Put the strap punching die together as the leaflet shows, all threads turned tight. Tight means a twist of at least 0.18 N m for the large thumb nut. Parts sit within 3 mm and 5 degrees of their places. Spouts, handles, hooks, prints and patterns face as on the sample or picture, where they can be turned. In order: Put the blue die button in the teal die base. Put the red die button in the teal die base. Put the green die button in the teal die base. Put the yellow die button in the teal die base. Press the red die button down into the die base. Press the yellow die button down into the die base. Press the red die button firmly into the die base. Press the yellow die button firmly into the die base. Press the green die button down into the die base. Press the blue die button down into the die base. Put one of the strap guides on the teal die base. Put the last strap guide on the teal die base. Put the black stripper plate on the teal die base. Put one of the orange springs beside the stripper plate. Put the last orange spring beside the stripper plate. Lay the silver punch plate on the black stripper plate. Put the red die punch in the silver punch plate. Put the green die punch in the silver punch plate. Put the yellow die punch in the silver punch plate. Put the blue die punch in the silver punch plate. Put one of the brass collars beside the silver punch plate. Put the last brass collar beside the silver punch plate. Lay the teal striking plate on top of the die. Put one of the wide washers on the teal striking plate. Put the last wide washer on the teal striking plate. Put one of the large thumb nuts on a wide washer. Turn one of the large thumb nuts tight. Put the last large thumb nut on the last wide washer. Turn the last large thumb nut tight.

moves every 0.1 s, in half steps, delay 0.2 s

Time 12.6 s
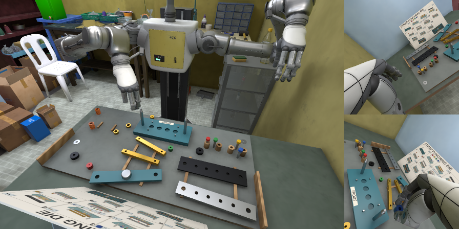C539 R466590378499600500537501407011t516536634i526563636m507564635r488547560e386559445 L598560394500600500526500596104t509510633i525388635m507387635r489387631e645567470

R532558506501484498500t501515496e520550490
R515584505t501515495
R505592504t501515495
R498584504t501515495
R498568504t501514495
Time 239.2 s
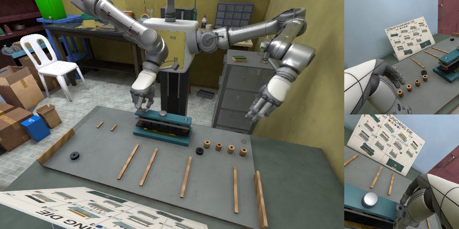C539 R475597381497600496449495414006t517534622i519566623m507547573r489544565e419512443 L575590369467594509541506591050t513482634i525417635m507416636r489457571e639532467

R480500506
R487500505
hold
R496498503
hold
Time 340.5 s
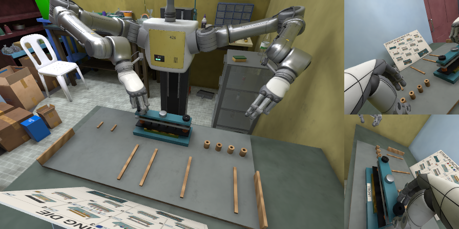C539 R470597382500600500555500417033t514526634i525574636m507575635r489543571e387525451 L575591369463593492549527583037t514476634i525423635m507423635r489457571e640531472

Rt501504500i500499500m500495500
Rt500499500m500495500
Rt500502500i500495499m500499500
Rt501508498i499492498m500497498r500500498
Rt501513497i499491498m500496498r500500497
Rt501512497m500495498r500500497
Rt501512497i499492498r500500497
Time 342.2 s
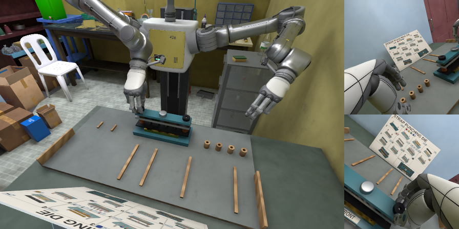C539 R470597382501600500469500405021t515531634i526568636m506568635r489545562e411507448 L575591369463593492549527583037t514476634i525423635m507423635r489457571e640531472

R502498501502604501500t502517495e594528469
R502498501500602500500t502517495
R502498501499598502500t502517495m500495498
R500498500500594500500t502517495
R500498500500588500500t502517495
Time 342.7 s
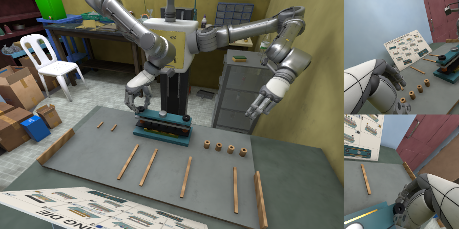C539 R470597382501600500405500469021t515530634i526567636m506567635r489546560e434511441 L575591369463593492549527583037t514476634i525423635m507423635r489457571e640531472

R500498500500584500500t502517495
R501498498501576498500t501517495
R498498499501548498500t501516495m500493497
R498498499t501516496
Rt501516496
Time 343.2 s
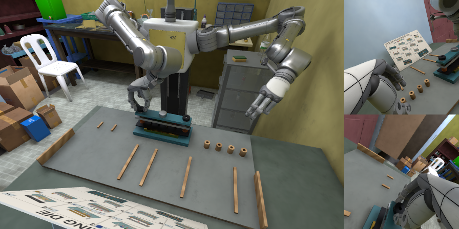C539 R471597382500600500411500546021t515531634i526568636m507569635r489546560e443525435 L575591369463593492549527583037t514476634i525423635m507423635r489457571e640531472

Rt501516496
Rt501512497i498492498m500494498
R499498502t500504499i499497499m500498499
Rt500499500i500501500m500501500
hold
R499498502500496500500i500501500m500501500
R498498504500472500500t500499500i500501500m500501500
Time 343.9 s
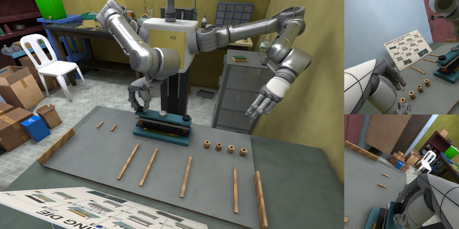C539 R471597382499600500415500553024t515530634i526570636m507570635r489546560e443527435 L575591369463593492549527583037t514476634i525423635m507423635r489457571e640531472

R500498504501444498500t500497500i500503500m500503500
R500498504501428498500t499493500i500507500m500507500r500499503
R498496504500424500500m500508500r500498506e482452520
R498498504500422500500t500497500m500504500r500497507
R498498504500420500500i499502499r500498507
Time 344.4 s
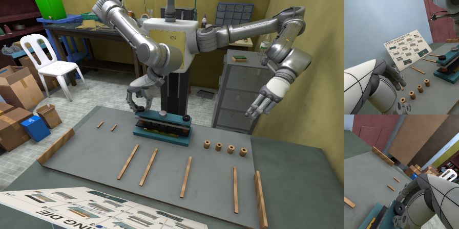C539 R471597382500600500401500514034t514525634i526575636m507575636r489546562e441520437 L575591369463593492549527583037t514476634i525423635m507423635r489457571e640531472

R498496504498416499500t500501500r500499505
R498496504498412499500
R498496504500410500500r500500502
R498498504500410500500
R498498504501410498500i500499500e421494523
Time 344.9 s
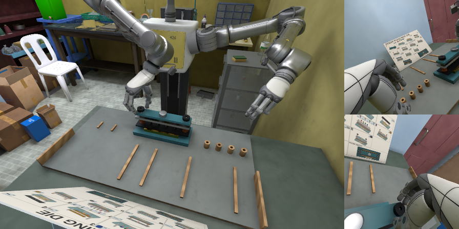C539 R471597382499600500420500440038t514524634i525578635m507578635r489543570e429509443 L575591369463593492549527583037t514476634i525423635m507423635r489457571e640531472

R496498503501412498500
R496498503499414497500
R496500503499416497500
R495500502501420498500
R496500500501424498500
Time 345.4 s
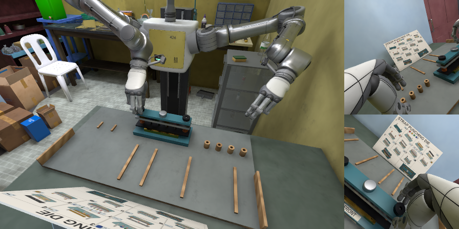C539 R471597382499600500490500400037t514524634i525577635m507578635r489543571e408508449 L575591369463593492549527583037t514476634i525423635m507423635r489457571e640531472

R497498501501428498500
R496498500499436497500
R496498498500460496500e467548500
R496500500
hold
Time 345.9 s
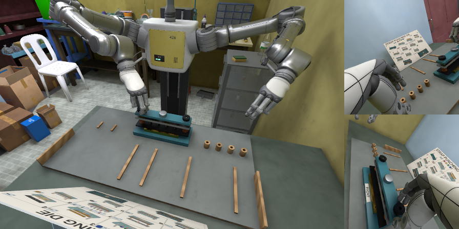C539 R470596382499600499553500415037t514524634i525577635m507578635r489543571e389522452 L575591369463593492549527583037t514476634i525423635m507423635r489457571e640531472

hold
R499500502t500502500i500499500m500498500
R501500503500500500500t501505500i500496500m500495500
Rt501505500m500495500
R500498504500506500500t501505500i500496500m500495500
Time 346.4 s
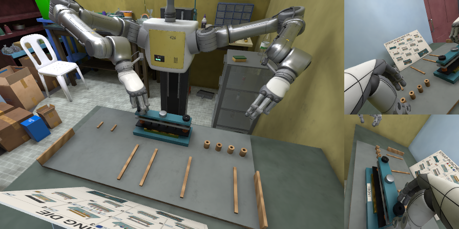C539 R470597382500600500555500417036t514525634i525576635m507577635r489543571e388524452 L575591369463593492549527583037t514476634i525423635m507423635r489457571e640531472

R500498504500534500500t501504500i500496500m500495500
R501498503500564500500t501504500i500496500m500495500
R503496504500580500500t500501500i500496500m500499500
R501496503499586502500t500504499i500499500m500497499
R499498502499592502500t501510497i500497499m500494497r500501498
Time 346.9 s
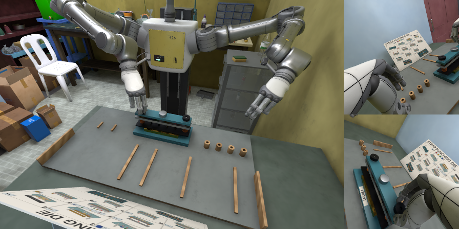C539 R471597382500600500527500404025t515530635i525571635m507571636r489543571e394516452 L575591369463593492549527583037t514476634i525423635m507423635r489457571e640531472

R497498501499596502500t501515495i499495498m500490496r500500497
R498498504499600502500t501515496r500500497
R499496502499604502500t501515496i499494498m500490496r500500497
R499496502499604502500t501515496r500500497e600514469
R498498504499602502500t501515496r500500497
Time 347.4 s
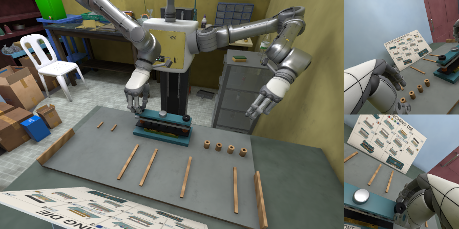C539 R471597382501600500444500417022t516532634i526570635m507571636r489543568e417506447 L575591369463593492549527583037t514476634i525423635m507423635r489457571e640531472

R498496504500600500500t501515496m499490496r500500497
R498496504502596501500t501515496r500501497
R498498504502592501500t501515496r500501497
R498498504500588500500t501515496r500501497
R498496504500582500500t501515496r500501498
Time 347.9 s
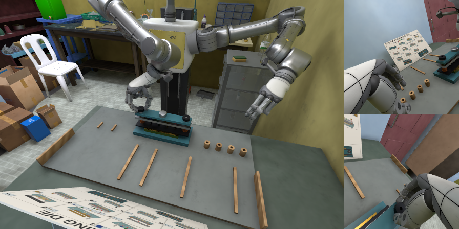C539 R471597382500600500400500496022t516532634i526569635m507571636r489544564e437514440 L575591369463593492549527583037t514476634i525423635m507423635r489457571e640531472

R499496506500574500500t501514496
R500498504500546500500t501514496r500502499
R500496504500516500500t501514496
Rt501514496
Rt501514496
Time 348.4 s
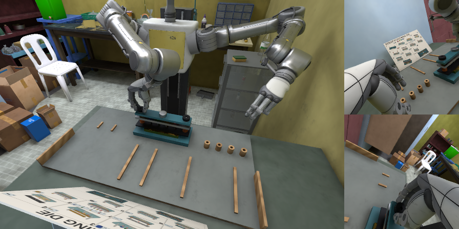C539 R471597381500600500416500554022t516532634i526570635m507571636r489546561e444526435 L575591369463593492550527583037t514476634i525423635m507423635r489457571e640531472

Rt501511497i499495499m500492497
Rt500504499i500498500m500497499
Rt500499500i500501500m500501500
hold
Rt500499500
Rt500499500i500500499m500501500
Rt500497500i500502500m500503500
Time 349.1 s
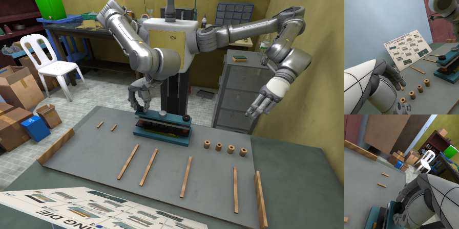C539 R471597382500600500416500554026t515531634i526572635m507573636r489547560e444527435 L575591369463593492549527583037t514476634i525423635m507423635r489457571e640531472

Rt499494500i499506500m500506499r500499503
Ri499507500m500504499r500499506
Ri499504500r500499506
R498498504500496500500i500500501r500499506
R498500504500472500500i500498500m500499500r500498505
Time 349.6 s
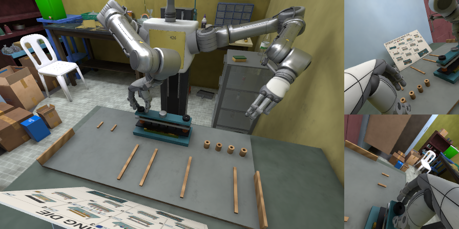C539 R471597382500600500415500553037t514525634i526578635m507578635r489546564e444527435 L575591369463593492549527583037t514476634i525423635m507423635r489457571e640531472

R498500504500444500500r500498504e498462514
R498498504498428499500
R498494504498424499500
R500496504500422500500
R498498504500420500500
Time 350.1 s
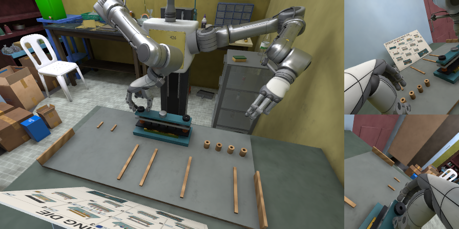C539 R471597382500600500401500514037t514524634i525577635m507577635r489543571e442519437 L575591369463593492549527583037t514476634i525423635m507423635r489457571e640531472

R498498504500416500500
R498498504500412500500
R497498505498410499500
R497498505498410499500e427482524
R496498505500410500500
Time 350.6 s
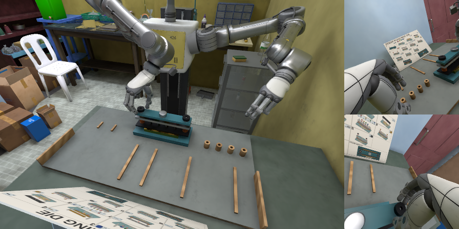C539 R471597382499600500415500447037t514524634i525577635m507577635r489543571e430508443 L575591369463593492549527583037t514476634i525423635m507423635r489457571e640531472

R496498503501410498500
R496500503501414498500e413518521
R495500502501418498500
R497498501501422498500
R497498501501424498500
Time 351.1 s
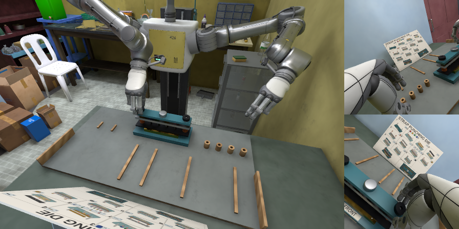C539 R471597382499600500490500400037t514524634i525577635m507577635r489543571e409507449 L575591369463593492549527583037t514476634i525423635m507423635r489457571e640531472

R496500500502426496500
R496500500500434496500
R494500499500460496500
hold
hold
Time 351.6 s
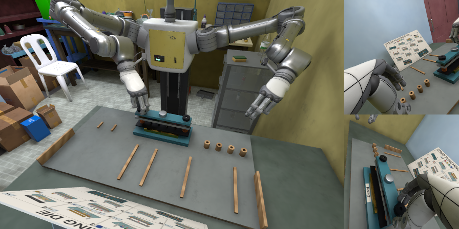C539 R470597382499600499553500415037t514524634i525577635m507577635r489543571e390521452 L575591369463593492549527583037t514476634i525423635m507423635r489457571e640531472

hold
Rt500501500m500499500
Rt501505500i500496500m500495500
hold
Rt501504500m500495500
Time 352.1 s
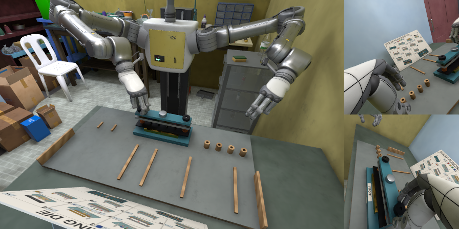C539 R470597382500600500555500417036t514525634i525577635m507576635r489543571e388524452 L575591369463593492549527583037t514476634i525423635m507423635r489457571e640531472

Rt501504500i500496500m500495500
Rm500495500
Rt500499500i500496500m499500500
Rt500501500i500501500m500499500
Rt501507498i500498499m500496498r500500499
Rt501513497i499495499m500493498r500500497
Rt501511497i499495499
Rt501510498r500500497
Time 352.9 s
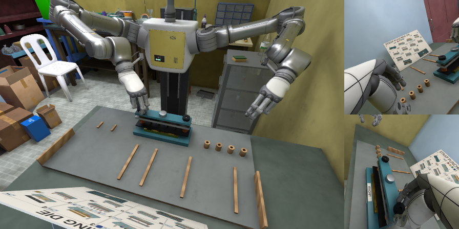C539 R470597382500600500555500416024t515530634i526571635m507570635r489543570e387524452 L575591369463593492549527583037t514476634i525423635m507423635r489457571e640531472

R499498502500504500500t501510498r500500497
R501498503500532500500t501511498r500500497
R500498504500564500500t501511497r500500497e563424496
R502498505499580502500t501512497i500495499r500501497
R501498503499586502500t501513496m500493497r500501497
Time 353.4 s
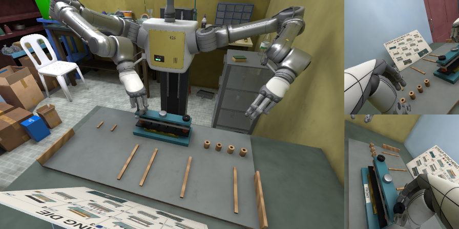C539 R470597382501600501541500409023t515531634i525570635m507569635r489543565e390521452 L575591369463593492549527583037t514476634i525423635m507423635r489457571e640531472

R501498503499592502500t501514496i499493498m500491496
R501498503499596502500t501514496i499494498r500501498e607470475
R501498503499600502500t501514496
R501498503499604502500t501514496m499492497r500501499
R501498503501604503500t501515496r500502499
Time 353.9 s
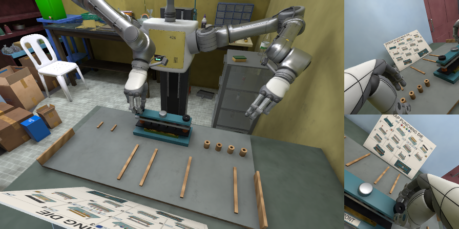C539 R470597382501600500461500408022t515531634i526570635m507569635r489545562e413506449 L575591369463593492549527583037t514476634i525423635m507423635r489457571e640531472

R502498501502604501500t501514496e591530470
R501498503500602500500t501514496m500492497
R499498502499598502500t501514496
R499498502502594501500t500514496
R499498502502590501500t500514496
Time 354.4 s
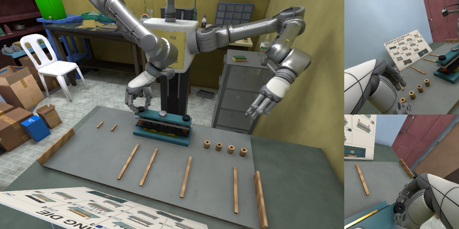C539 R471597382500600499402500478022t515532634i526570635m506569635r489547560e435510442 L575591369463593492549527583037t514476634i525423635m507423635r489457571e640531472

R499498502500584500500t500514496
R499498502500576500500t500514496
R499498502500548500500t500514496
Rt500514496
Rt500514496
